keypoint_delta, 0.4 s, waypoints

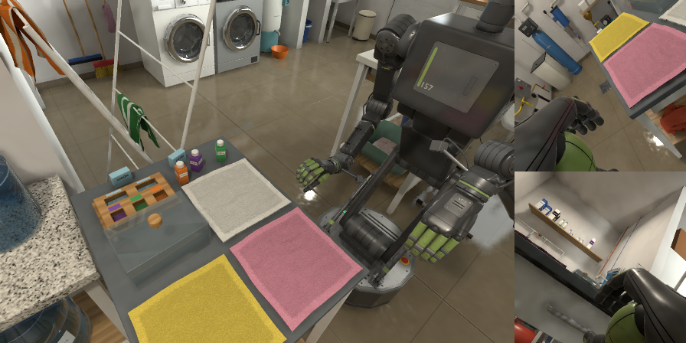R 208 698 658, -72 40 -57, -32 -91 -25, 40, tips 15 19 124, 21 74 126, 4 75 125, -12 75 122, -27 77 109. L 400 529 352, 0 100 -1, 78 0 63, 64, tips 15 -8 124, 21 -86 125, 4 -86 125, -12 -87 122, -27 -89 109. Base. Camera 1495, 4 70 72, 100 -6 0

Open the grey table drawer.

R486520485490480494500493501t501509499i500494499m500498500r500496500l500496500 L500500500497500498504500503t500500500i500500500m500500500r500501500l500499500 B500500500
